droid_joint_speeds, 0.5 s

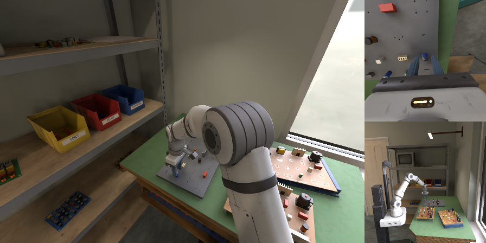R joints -40 32 98 0 50 -38, 485 350 62, 0 0 -100, -98 21 0, 32. Torso joints 407. Base. Camera 9 177 659, 81 25 -54, 30 -96 0

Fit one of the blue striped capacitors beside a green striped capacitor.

[-0.01, 0.05, 0.00, 0.00, -0.05, 0.01, 0.71, 0.000, 0.000, 0.000, 0.000]
